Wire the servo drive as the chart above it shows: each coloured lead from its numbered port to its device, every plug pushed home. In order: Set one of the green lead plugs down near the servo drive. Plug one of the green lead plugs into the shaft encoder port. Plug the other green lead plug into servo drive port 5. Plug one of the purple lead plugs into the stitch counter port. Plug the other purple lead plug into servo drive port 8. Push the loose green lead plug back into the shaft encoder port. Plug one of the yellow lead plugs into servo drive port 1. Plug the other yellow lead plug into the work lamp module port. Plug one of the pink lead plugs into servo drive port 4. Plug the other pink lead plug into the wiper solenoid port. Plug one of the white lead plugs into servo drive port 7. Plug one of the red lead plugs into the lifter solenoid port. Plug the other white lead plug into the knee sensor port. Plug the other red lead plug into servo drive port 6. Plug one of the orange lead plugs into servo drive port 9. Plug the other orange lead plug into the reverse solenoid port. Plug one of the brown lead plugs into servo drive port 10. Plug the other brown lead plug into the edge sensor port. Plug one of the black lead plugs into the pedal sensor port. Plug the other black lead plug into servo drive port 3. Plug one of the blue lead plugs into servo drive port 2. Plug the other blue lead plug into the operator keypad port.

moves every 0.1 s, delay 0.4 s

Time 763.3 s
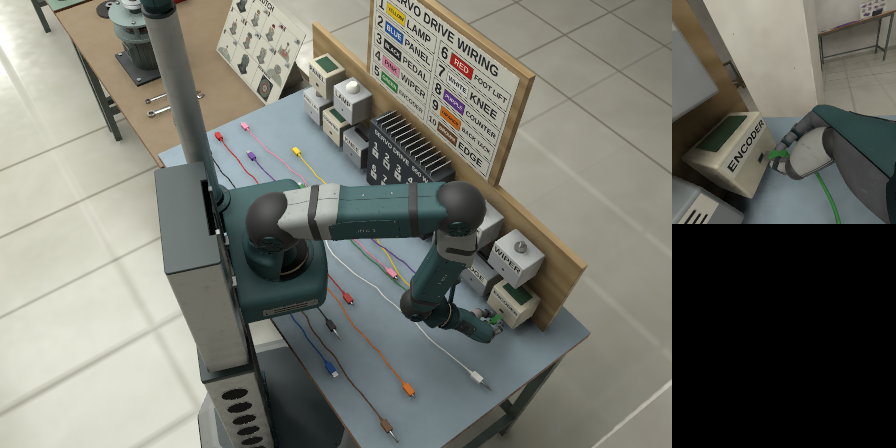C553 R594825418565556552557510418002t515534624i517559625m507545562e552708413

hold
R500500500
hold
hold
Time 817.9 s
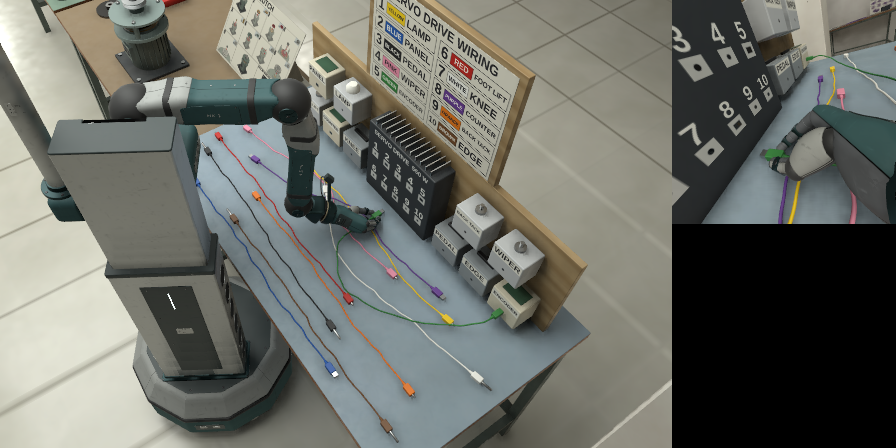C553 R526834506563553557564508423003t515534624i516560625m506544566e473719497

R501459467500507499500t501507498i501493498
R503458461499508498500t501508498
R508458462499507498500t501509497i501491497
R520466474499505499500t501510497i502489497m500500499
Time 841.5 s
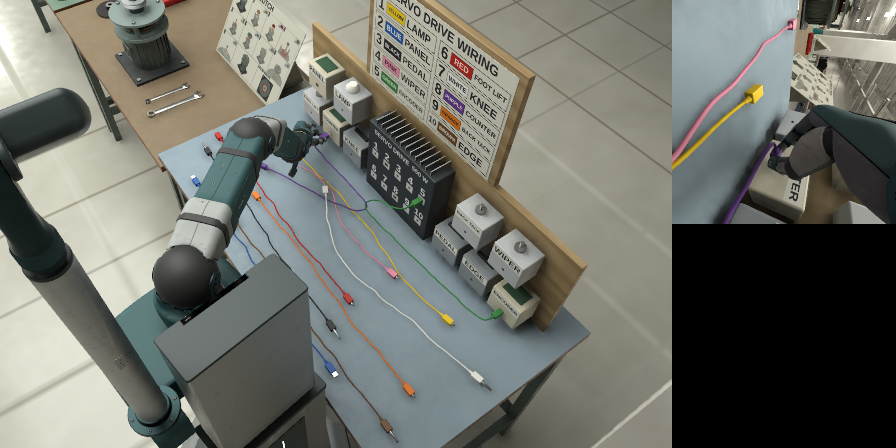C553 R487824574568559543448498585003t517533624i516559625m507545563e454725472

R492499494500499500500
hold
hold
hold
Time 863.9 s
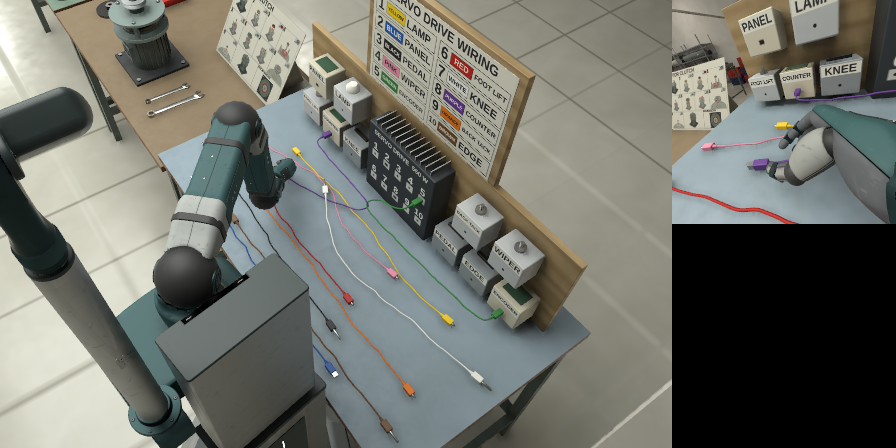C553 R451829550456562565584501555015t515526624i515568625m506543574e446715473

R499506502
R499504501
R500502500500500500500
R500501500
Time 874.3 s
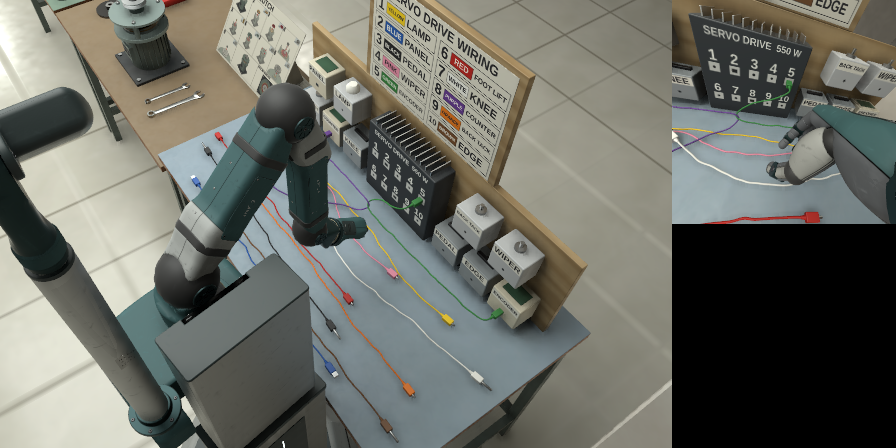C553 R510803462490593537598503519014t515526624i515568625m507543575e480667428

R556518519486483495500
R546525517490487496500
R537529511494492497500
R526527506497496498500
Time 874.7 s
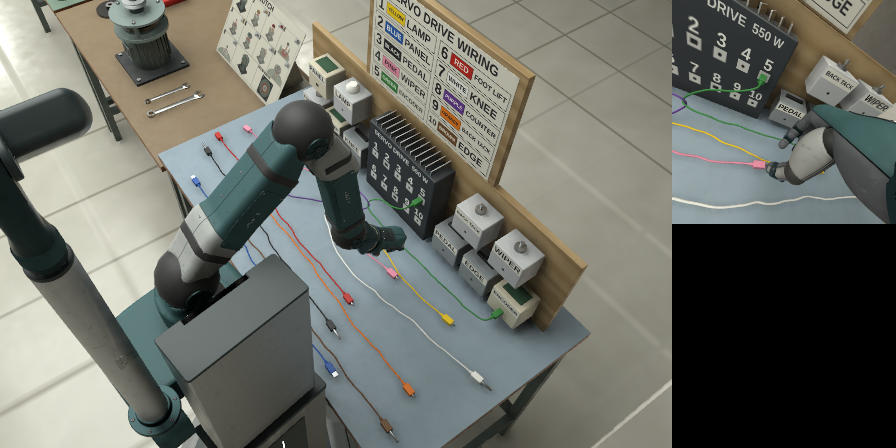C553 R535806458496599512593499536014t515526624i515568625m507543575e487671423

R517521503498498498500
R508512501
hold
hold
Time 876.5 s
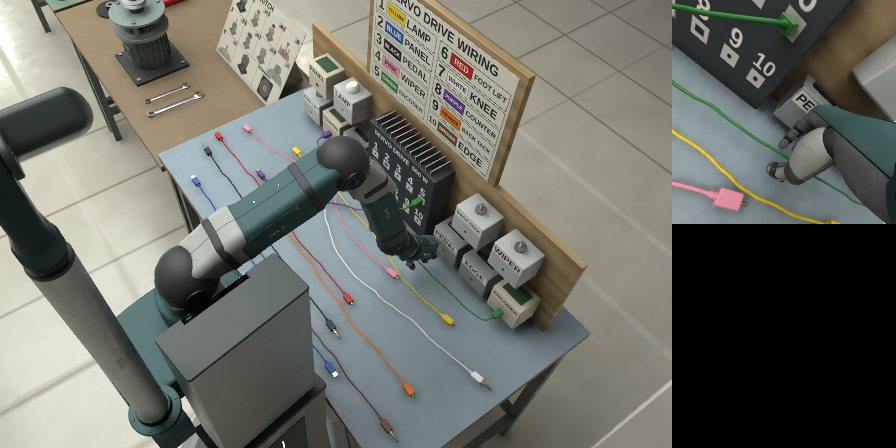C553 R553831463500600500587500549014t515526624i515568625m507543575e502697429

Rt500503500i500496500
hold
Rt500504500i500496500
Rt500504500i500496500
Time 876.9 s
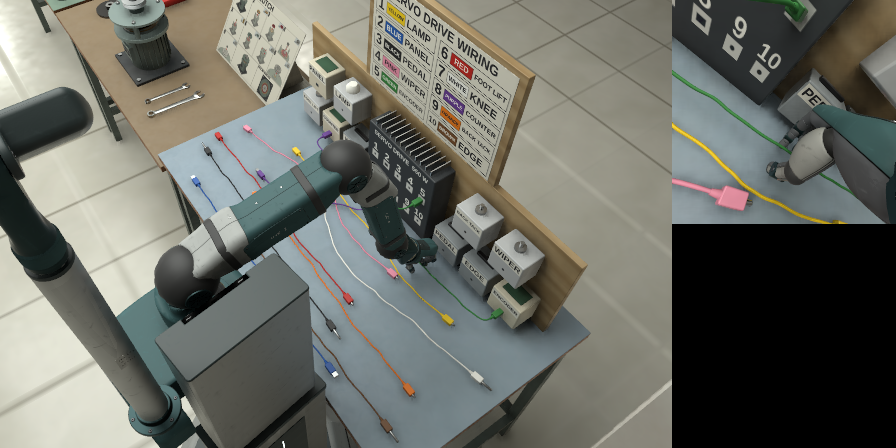C553 R553833463500600500587500549014t515526624i515568625m507543575e502698429

Rt500504500i500496500
Rt500504500i501496500
Rt500504500i501495500
Rt499504500i500496500
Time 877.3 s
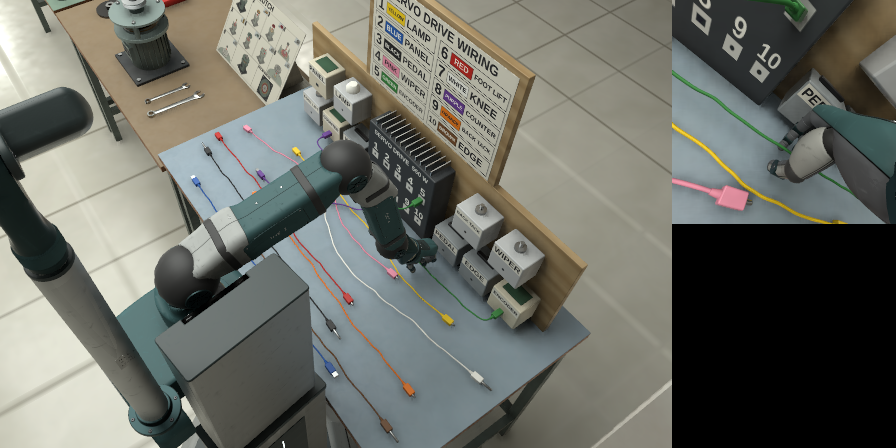C553 R553833463500600500587500549007t515531624i515562625m507543575e502698429

Rt499500500i500499500
Rt500504499i500496499m500500499
Rt500502500i500499500m500501500
Rt500503499i500497499m500500499
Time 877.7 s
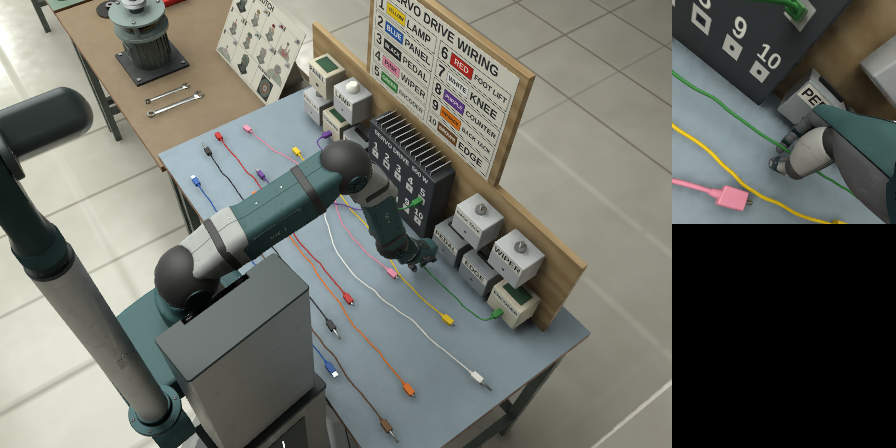C553 R553833463500600500587500549000t515535624i516558625m507543575e502698429

Rt501506498i501494498m500500497
Rt500501500i500499500m499500500
R499500500t500503499i500497499m500500499
R495499497t500501500i500499500m500500497
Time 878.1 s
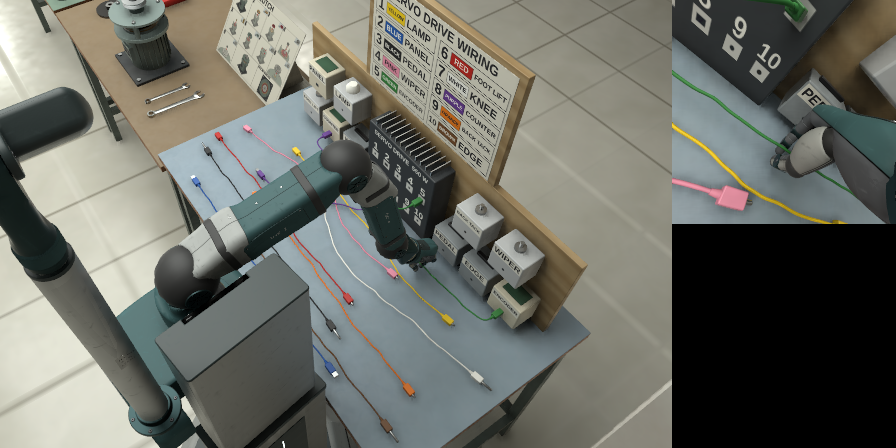C553 R553833463500600500587500549000t515538624i516555625m507544574e502698429

R491499494t500497501i500503501m500500501
R489499492t500500501i500499500m500500501
R489499493t500498501i500502501m500500502
R488499492500501501500m500500502
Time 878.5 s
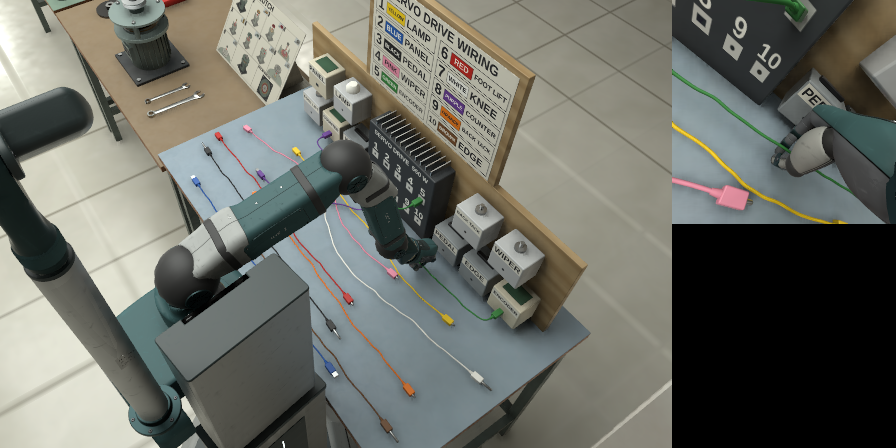C553 R553833462500600500587500549000t515540623i517553624m506544572e502698429

R487499490
R483499486500501500500m500500501
R479499484
R478500483500501500500
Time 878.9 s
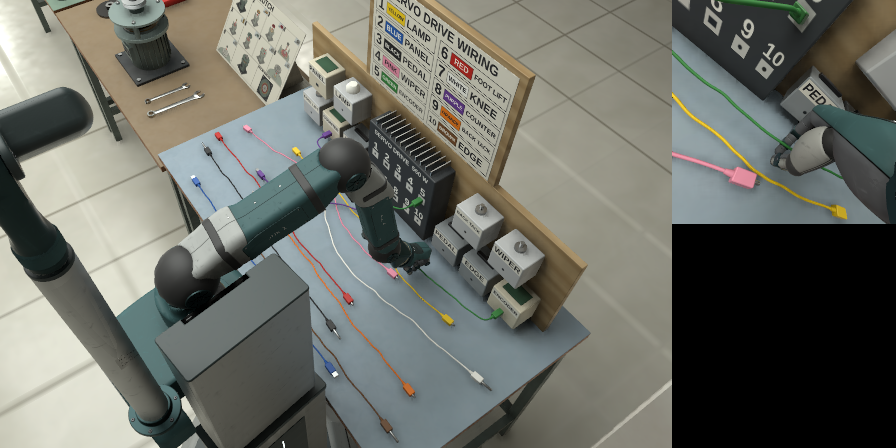C553 R548832459500600500587500549000t515538624i516555626m506543573e501695429

R478500482
R477500482500501500500i499500500
R477500482500501500500
R477500482500501500500i500498499
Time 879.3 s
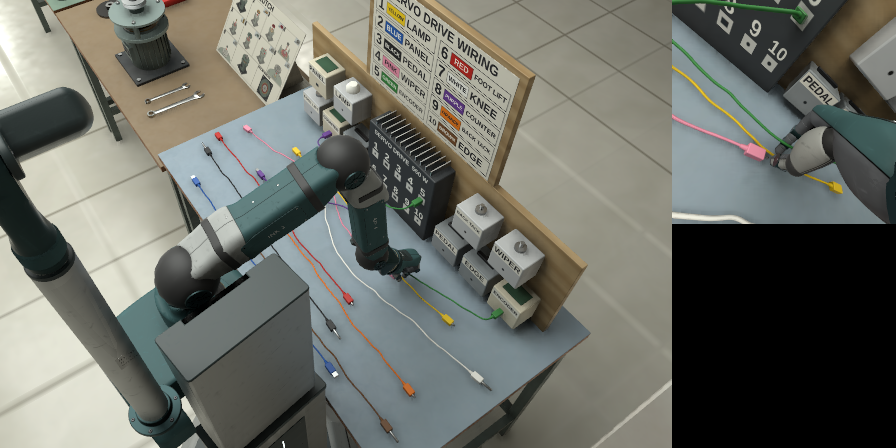C553 R539832452500600500588500547000t515538624i516556626m506543574e501693427

R477500482500501500500
R476500482500501501500i501495498
R475501482500501501500i501493498
R476500482500501500500i501493498
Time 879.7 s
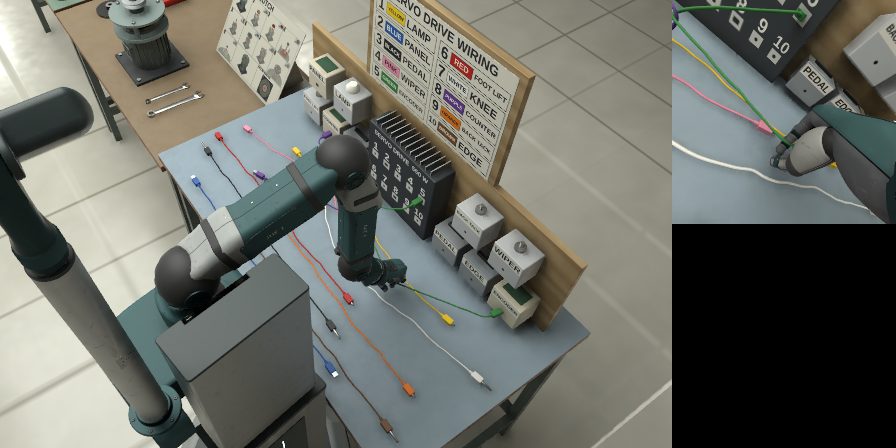C553 R530832445501600500589499546000t515538624i515560627m506543574e501691425

R477500482500501500500
R479501483500501500500i501494499
R481501486500501500500
R488501491i501493499m500500499
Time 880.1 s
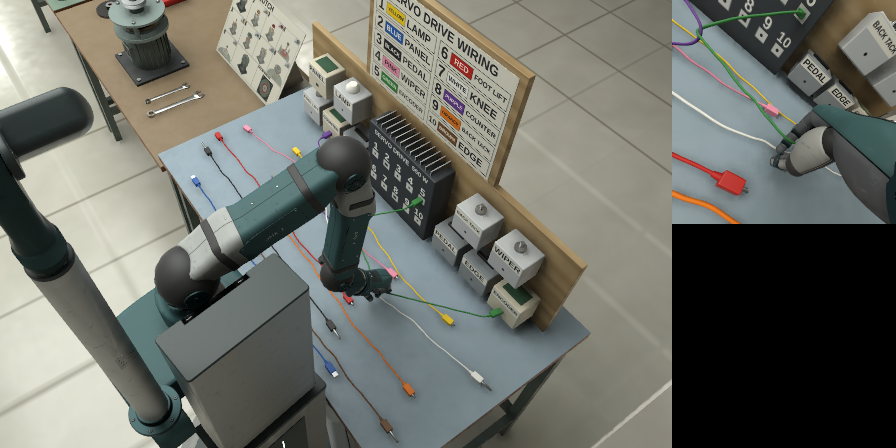C553 R520831437500600500590500544000t515538624i516558625m506544575e501691424

Ri501493498
hold
R499500500500500500500
hold
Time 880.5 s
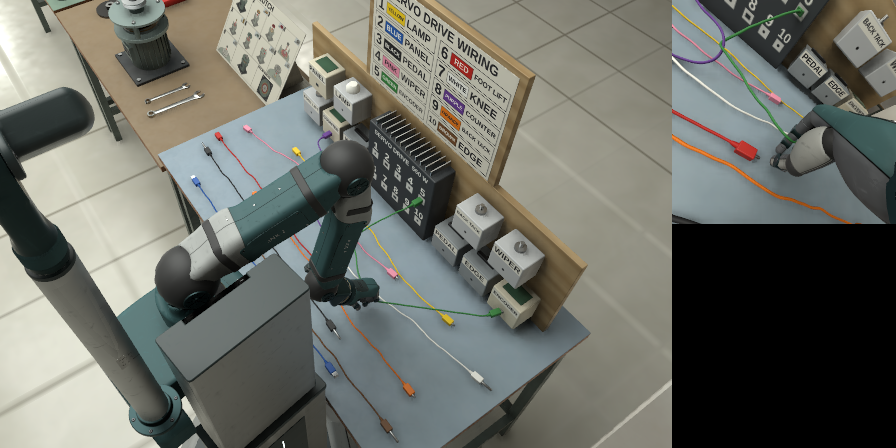C553 R514831432500600500591499542000t515538624i516557626m506544575e502692423

Ri500498500
Ri500499500
hold
R500500500t500495500i499504499
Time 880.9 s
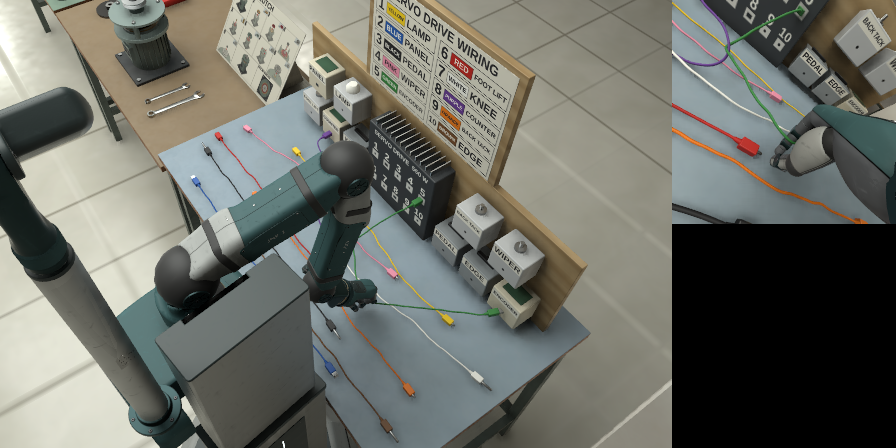C553 R513832432500600500591500542000t515538624i517553625m506544574e502692423

R504500503t500486500i498515499
R509500506500499500500i498518499m499500501
R512499508i499517499
R513498509i500506501
R512496508i500499501m501500500
R510493507500499500500i500496501m501500500
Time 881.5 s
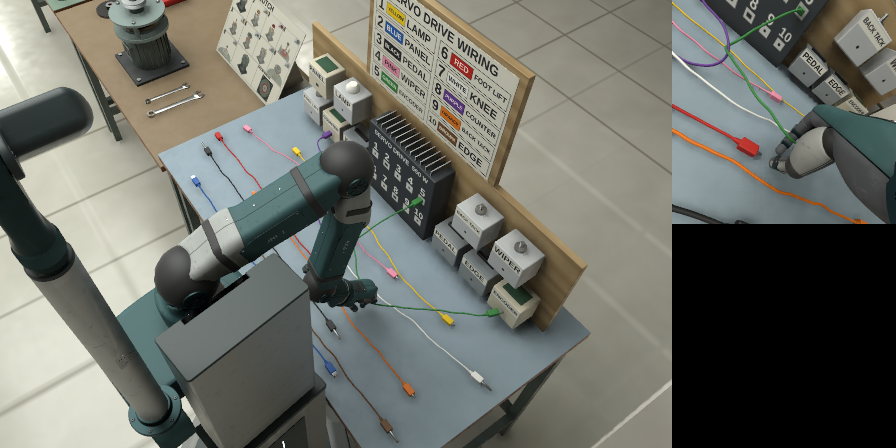C553 R515832433500600500590500543013t515527625i515566624m506544574e502692423

R506486505
R503477503
R502470502
R501466503501500500500
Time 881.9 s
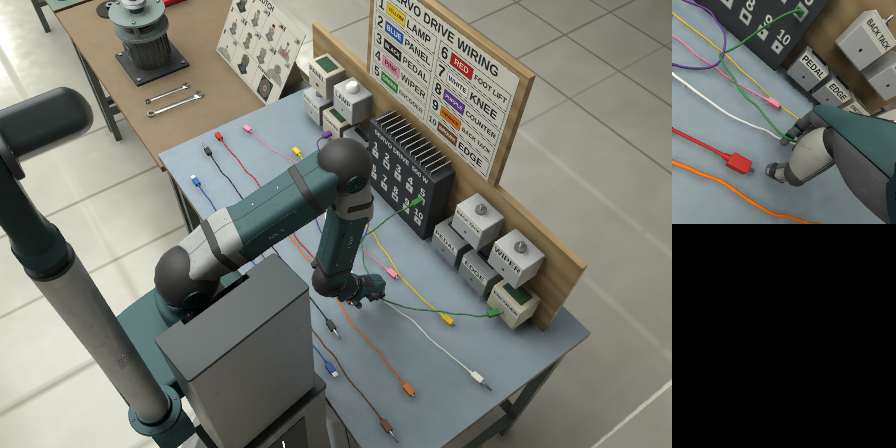C553 R520830437500600500590500543019t515524624i515571625m506544574e501689423

R496466509503502501500
R490468517507504501500
R481472529513507502500
R474476539517508504500
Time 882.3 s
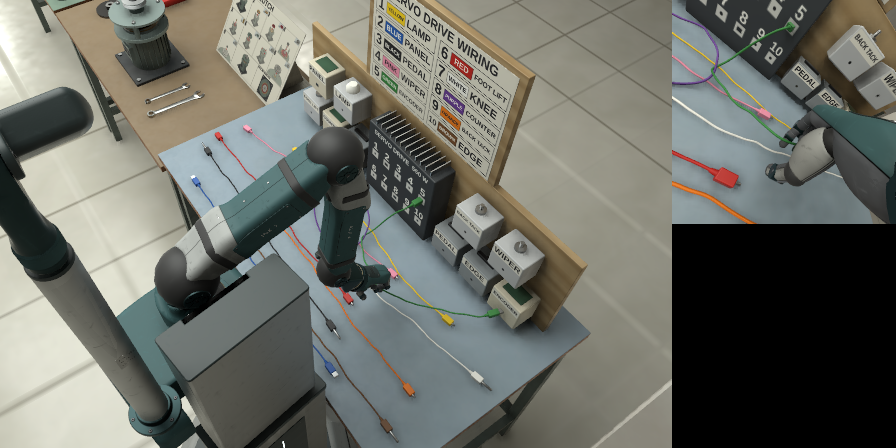C553 R521820438500600500590500544018t515523624i515570625m507544574e494677421

R470480544519508505500
R469485545519507506500
R469490545518504506500
R470496544516502505500
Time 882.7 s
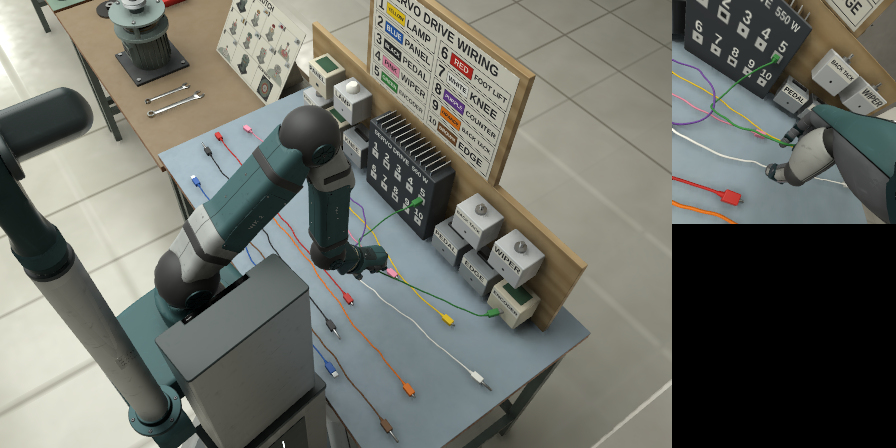C553 R515807447498599515593496536019t515523624i515571625m507544574e483668423

R471501543515500505500
R472505543514499505500
R472508542513498505500
R472509542512497505500
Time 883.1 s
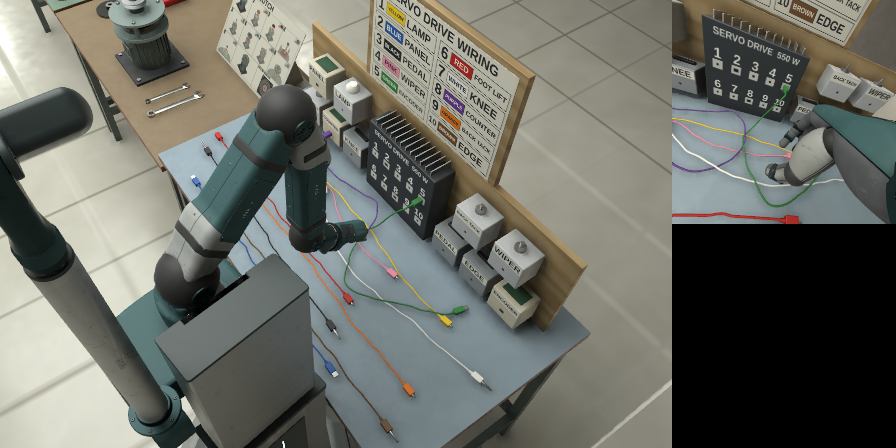C553 R501800469492590543596496527018t515523624i515570625m507544574e476668433

R472510541512497506500
R473510541512498506500
R473510541512498507500
R473509541511498508500
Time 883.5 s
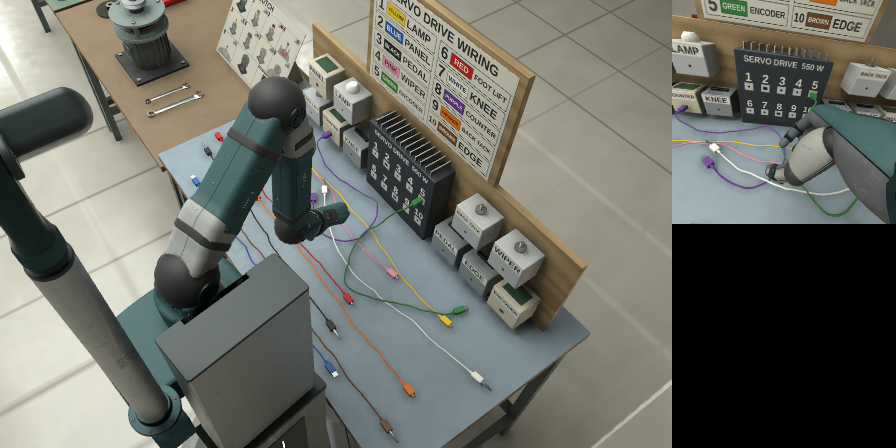C553 R491802485485581557596497528018t515523624i515570625m507544574e471676446

R474509540511498508500
R475509538511498508500
R480508530508498507500
R486505521505499505500
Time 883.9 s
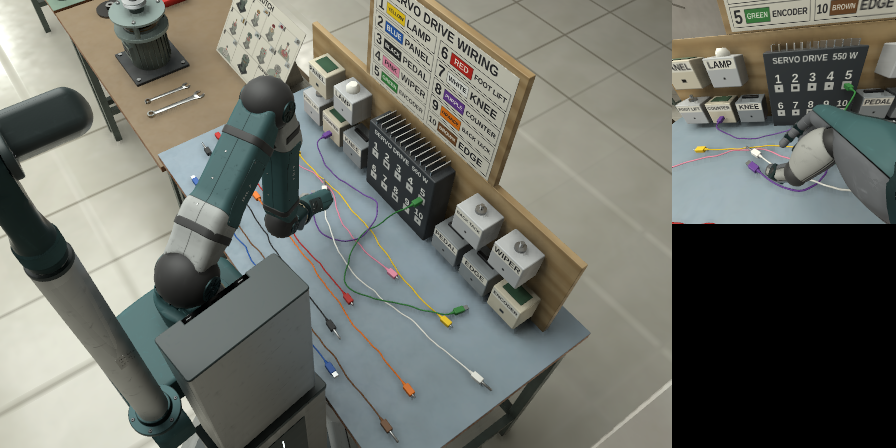C553 R479806504476568570595502531018t515523624i515570625m507544574e464685457

R493502511
hold
R500500500501500500500
hold
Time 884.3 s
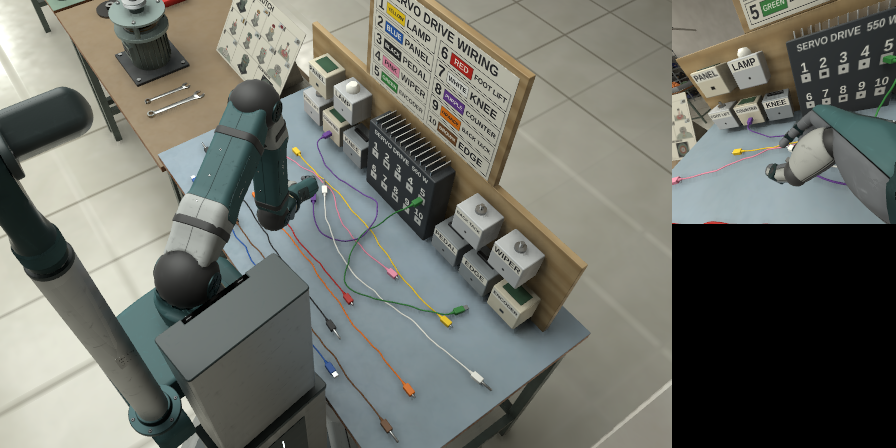C553 R469809520467554578594508534018t515523624i515570625m507544574e459693464

hold
hold
hold
R505506496500501500500t500502500i500498500
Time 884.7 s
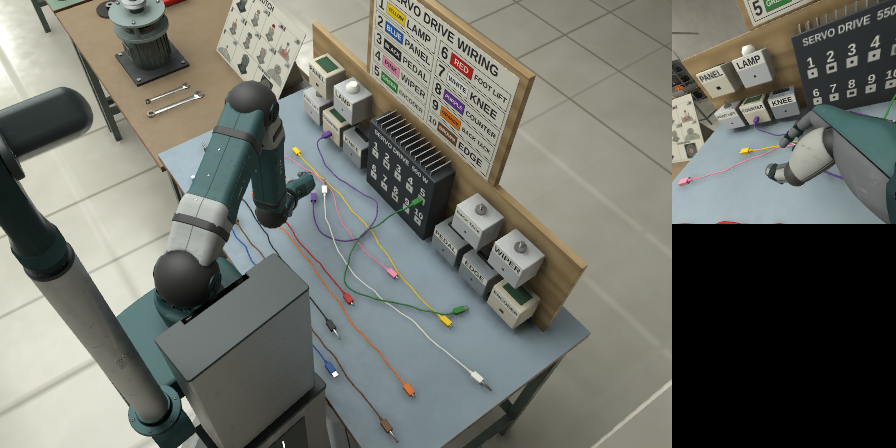C553 R469809520467553578594508534018t515523624i515570625m507544574e458694464

R510513492500503500500t501506499i501494499m500500498
R516520488500504500500t500502500i500499500m499500500
R520525485500505500500t500505499i500496499m500500498
R521527483500506500500t499500500i499500500m500500501
R520526484500506500500t500504499i500496499m500500499
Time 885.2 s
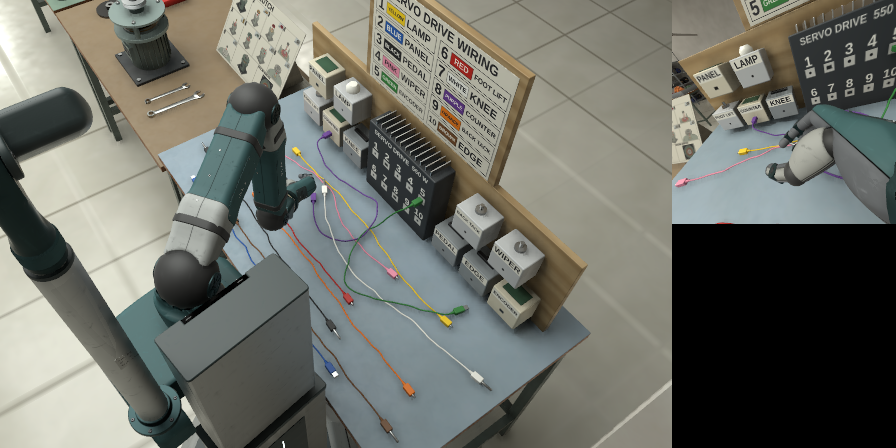C553 R471812519468553579594508533015t515526624i515568625m507544574e460697465

R517520487500504500500t500498501i500503501m500500501
R512514491500503500500i500501501
R507507495
R503502497t500499500
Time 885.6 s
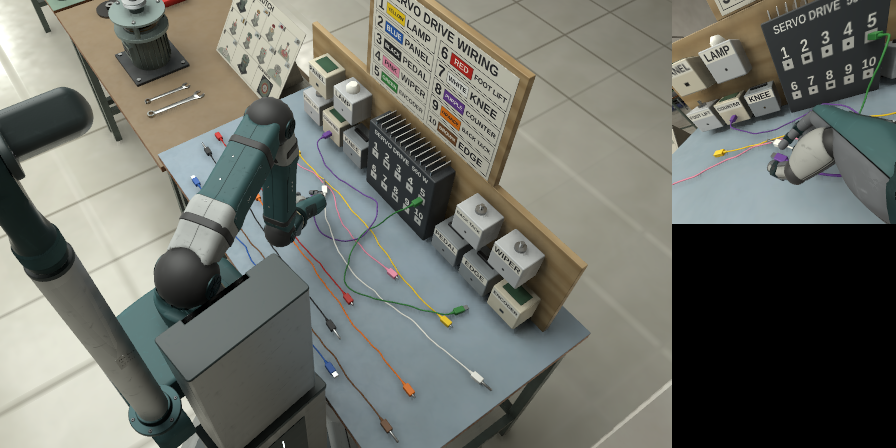C553 R480824512475553581597508524010t515529624i515565624m506543573e467708465

hold
R501499500500500500500
hold
R500500500
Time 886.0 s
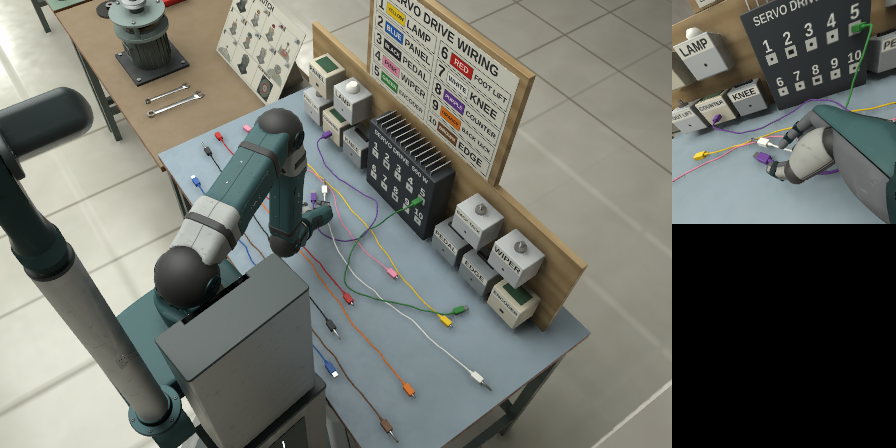C553 R482827510477553582597508522014t515527625i515567626m506543574e470712465

hold
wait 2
R500502506
R500505512500499500500
R500507516500498500500
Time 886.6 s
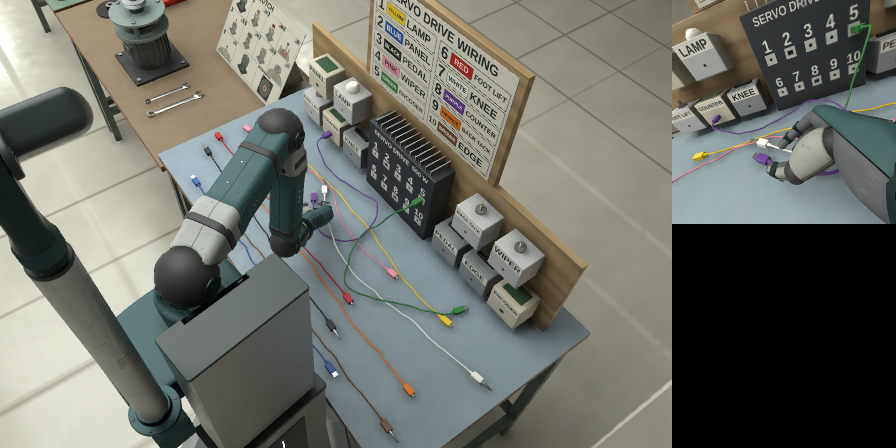C553 R483827510477553582597508522014t515526624i515567626m506543574e470712465

R501509519
R501511518500498500500
R500512516
R500511511
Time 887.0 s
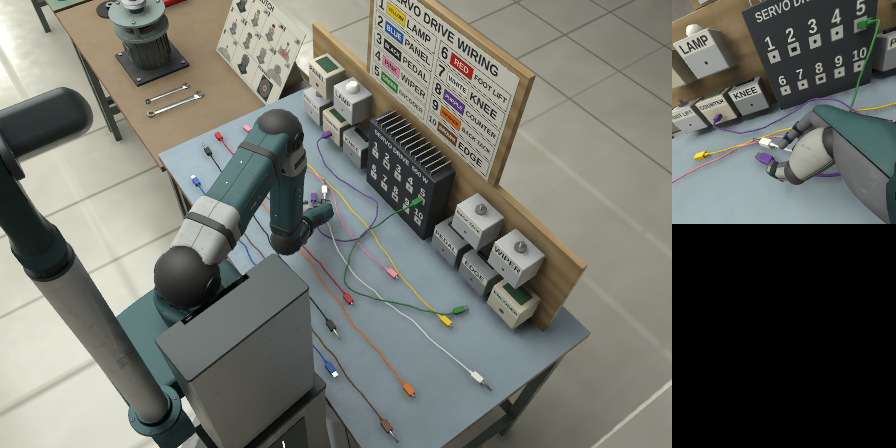C553 R483829514476553582597508524014t515526624i515567626m506543574e469713466

R501509506
R501507502
R500505500
hold
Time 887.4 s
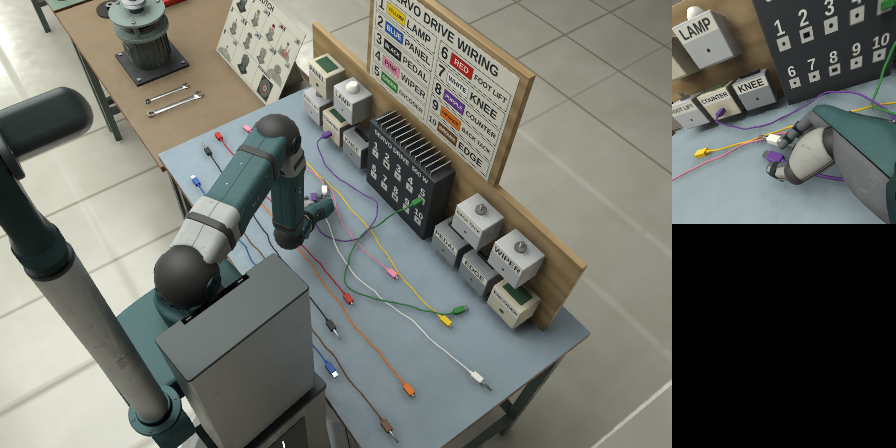C553 R483834521474552581596508526014t515526624i515567626m506543574e467718467

R500501500499500500500
Ri499501500
hold
R499501500500500500500t500505500i499495500
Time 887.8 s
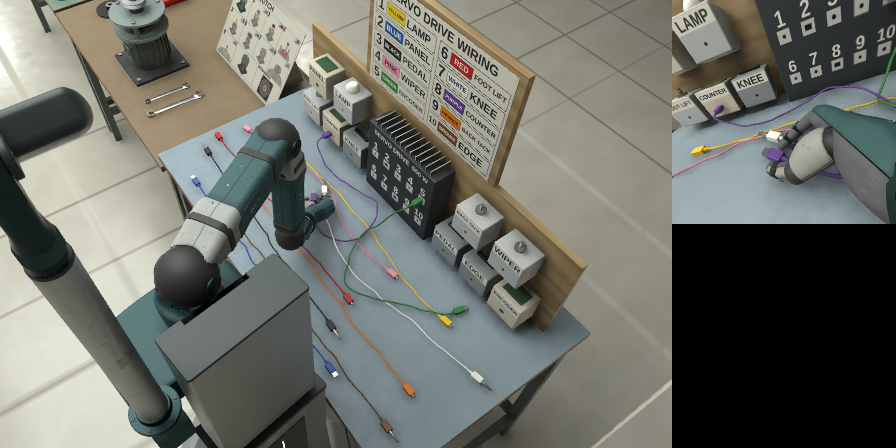C553 R483836522474552581596508526014t515526624i516567626m506543574e468720467

hold
Rt500505500i500494500
Rt500505500i501494500
Rt500504500i501494500
Rt500502499i500496499
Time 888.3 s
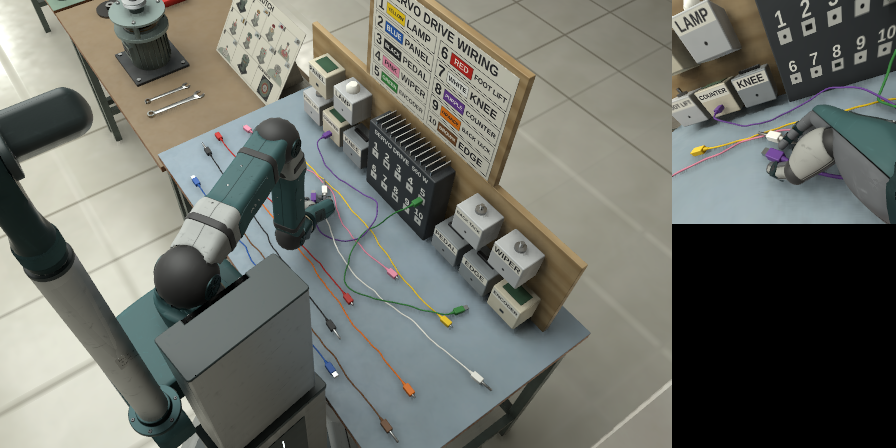C553 R483835522474552581596508526009t515530624i515564626m506543574e468720467

Rt501508497i501491496m500500498
Rt501514495i502485494m500500497
Rt501516495i502485494m500500497
Rt501510497i502490497m500500497
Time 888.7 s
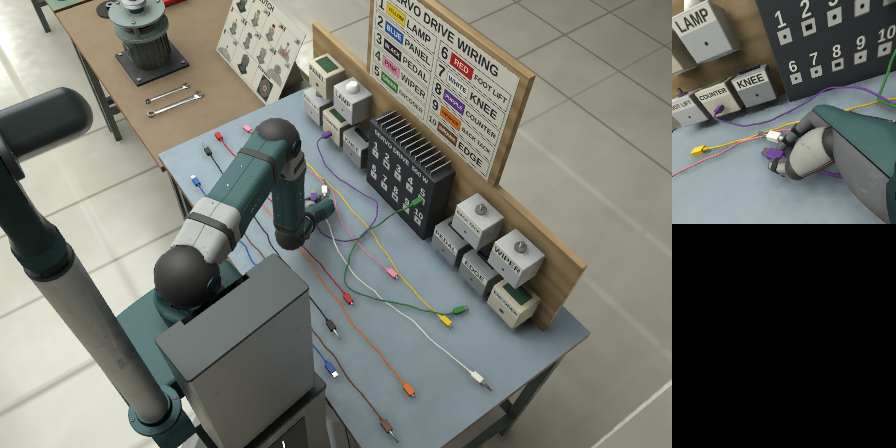C553 R483836522474553581596508526005t515532625i516561626m506543574e468720467

Rt501511496i502489496m500500497
Rt501513496i502487496m500500497
Rt501508498i501492497m500500497
R500499500t501506499i501494498m500500497
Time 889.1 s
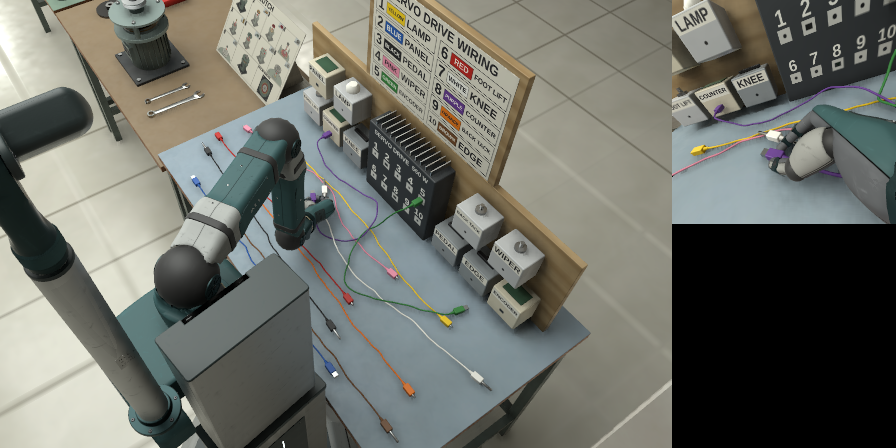C553 R483836522474553581596508526003t515533624i516559625m506544571e467720467

R500490502m500500497
R501480504m500500497
R503470502i500494498m500501498
R507465496500501500500
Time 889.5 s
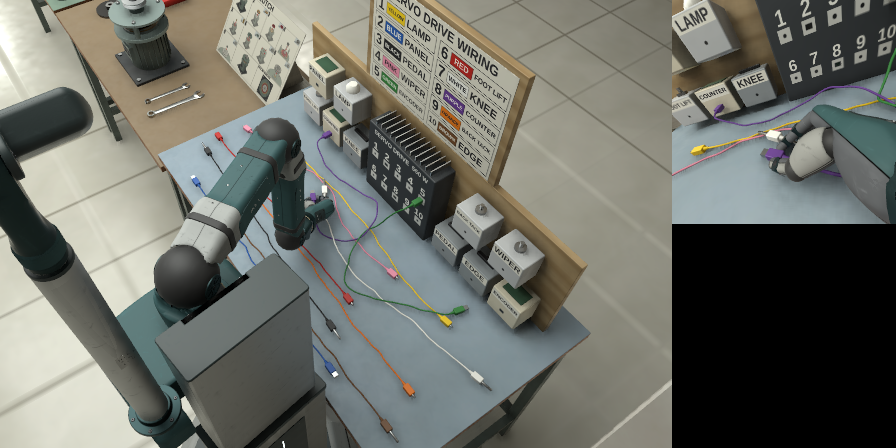C553 R483836522474553581596508526004t515533624i516560625m507544567e467720467

R514464482500504500500
R520467466500507500500t501508498i501492498
R519474452500508500500t501507498m500500499
R514483444500509500500t501508497i502491497
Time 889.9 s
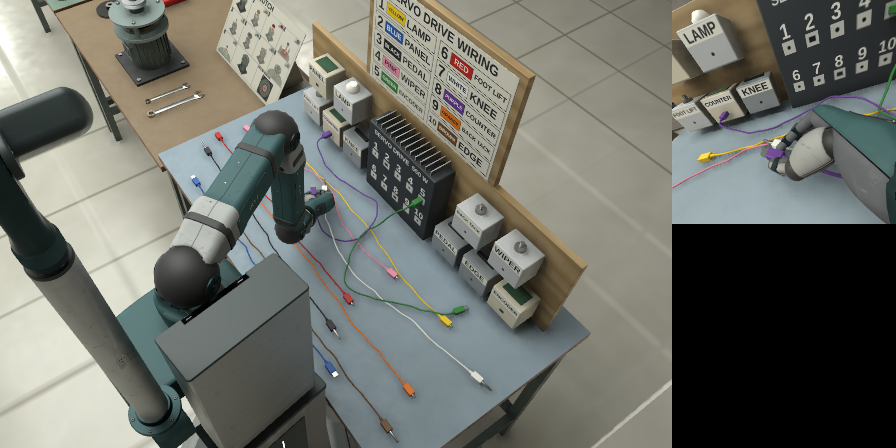C553 R484824522475553581597508525005t515533624i516560625m507545564e468709465

R512490442501510500500t501510497i502489496
R513495443501510500500t501511497i502488496
R515498450500510500500t501513496i502487496
R517499458500510500500t501515495i502486495
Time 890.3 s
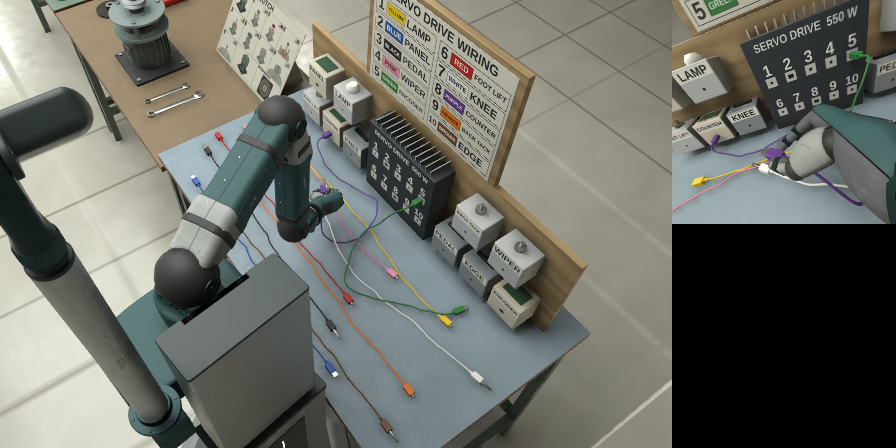C553 R492813503484553583599508513004t516533624i516560625m507545563e474697458

R516500469500508500500i502485495
R513501479500506500500
R507501489t502511497i502487496
R503500496500501500500t501506498i501492497
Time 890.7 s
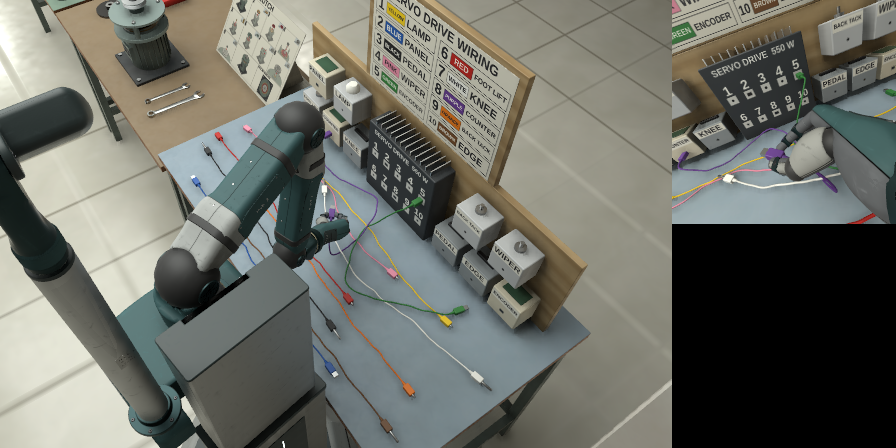C553 R499811481497553585600508498004t515534624i516560625m507545563e484697450

R501500499t501505499i501493498
hold
Ri501494498
Rm500500501
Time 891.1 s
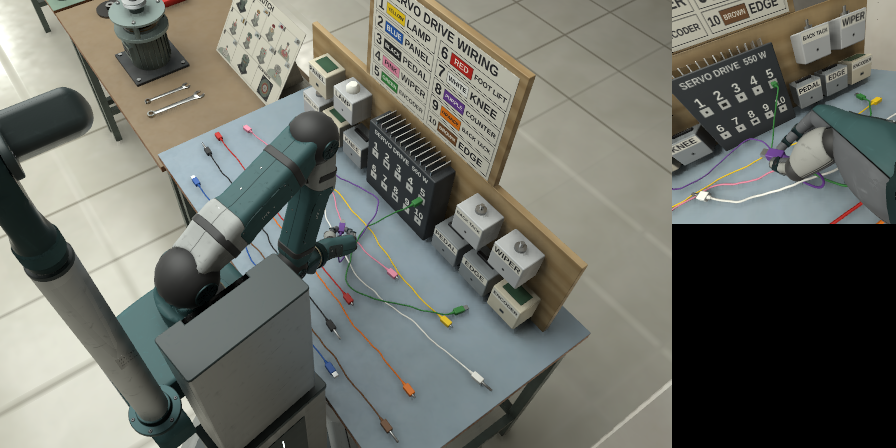C553 R502811476502553585599508493004t515534624i516560626m507545563e488698448

hold
hold
hold
hold
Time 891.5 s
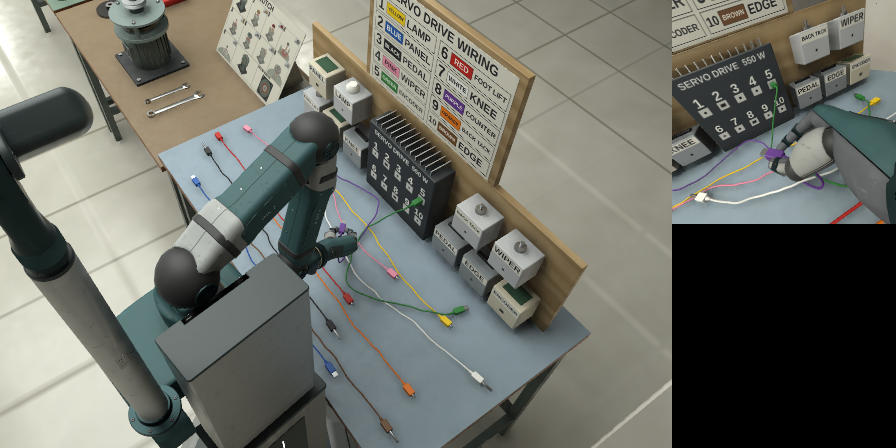C553 R502811476502553585599508493005t515533624i516560625m507545563e488698447

B506500498
B517500494
B531500489
B543499485
B552499482
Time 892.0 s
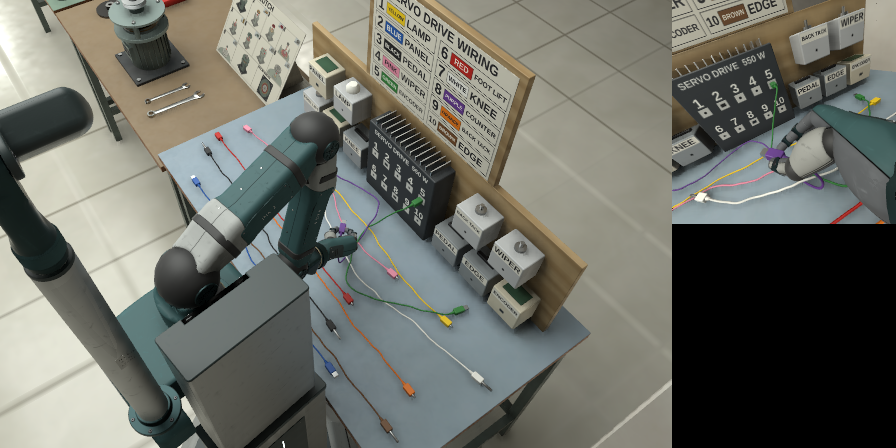C553 R502811476502553585599508493005t515533624i516560625m507545564e487698448

B558499481
B562499480
B563499479
B560499480
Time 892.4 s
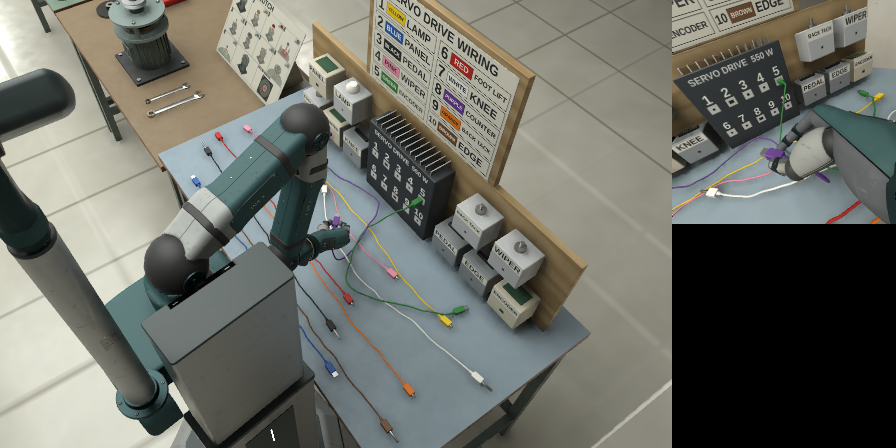C553 R496811485505553585599508489004t515533624i516560625m507545564e479698459

B554499481
B546499484
B535499489
B523500494
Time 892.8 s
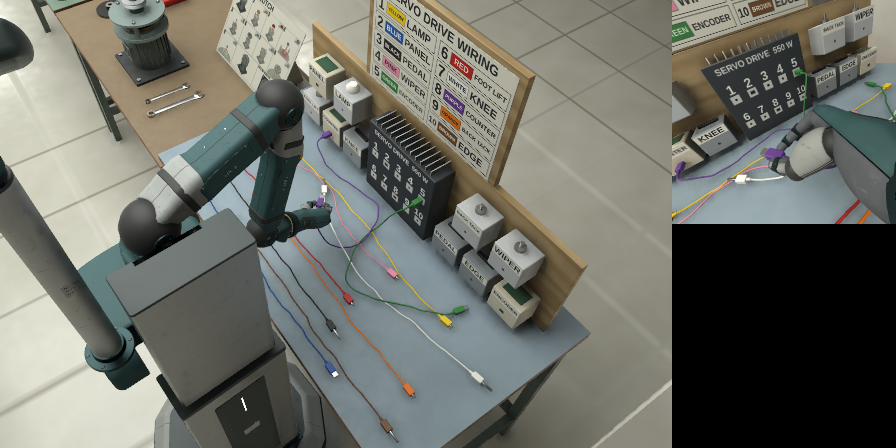C553 R483811503511553584598508482004t515533624i516560625m507545564e466698477

B510500498
B505500494
B509500483
B517499470
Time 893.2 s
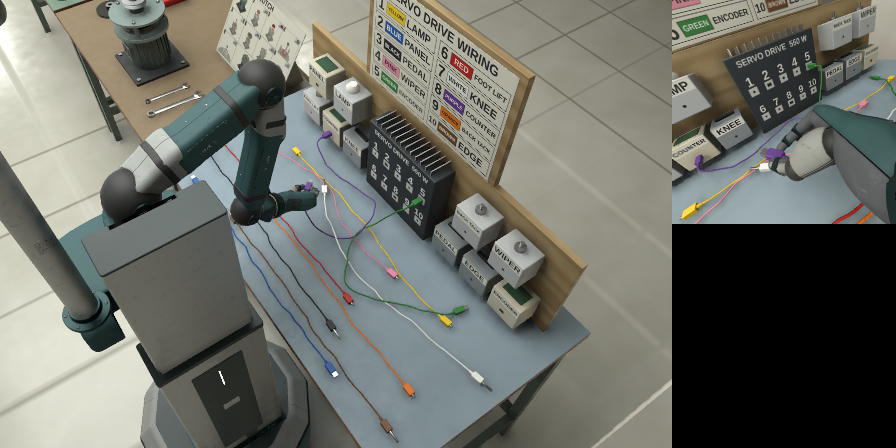C553 R478811513514553583597508479004t515533624i516560625m507545564e459698488

R499500502500500500500 B525499458
R500500500 B532498449
B537498440
B541497433
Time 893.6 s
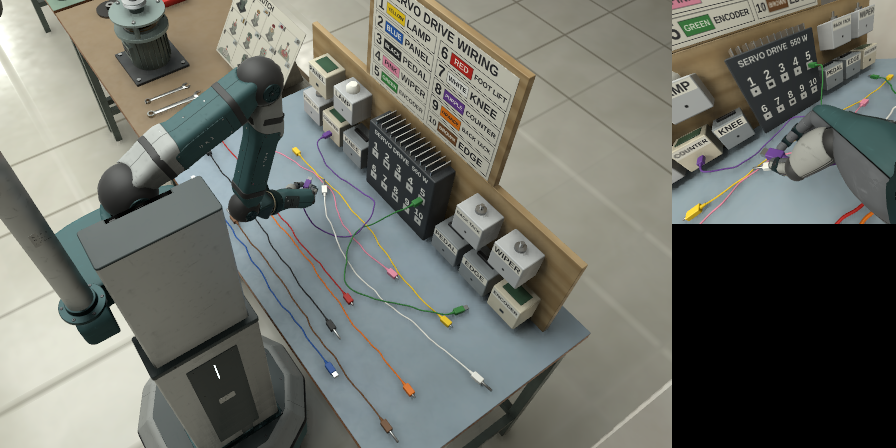C553 R480811513518553583596508474004t515533624i516560625m507545564e460698489

R500500500 B544497428
B546497425
R501500500500500500500 B546496424
B546496424
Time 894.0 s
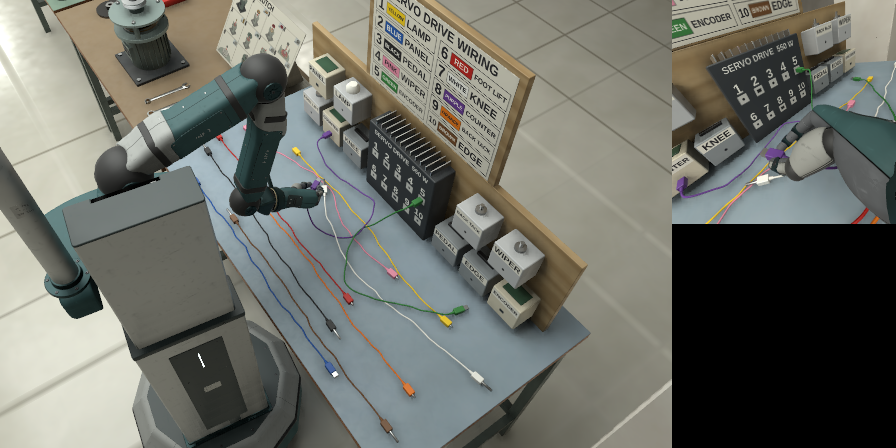C553 R485811512530553579591508460004t515533624i516560625m507545564e462698491

B544497429
B541497435
B537497440
R500500499 B532498449
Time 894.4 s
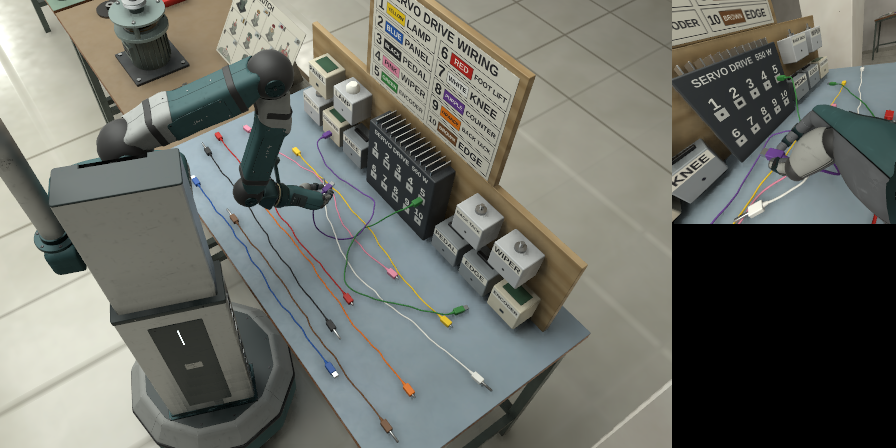C553 R494811508550553569578508437004t515533624i516560625m507545564e466698493

B525498460
R499500500 B518499471
B511499483
R500500500
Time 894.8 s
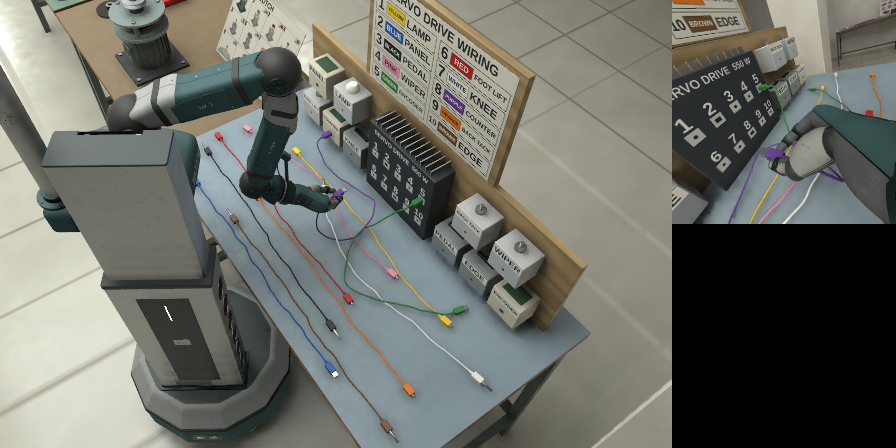C553 R500811505562553558565508424004t515533624i516560625m507545564e470698495

hold
hold
hold
hold
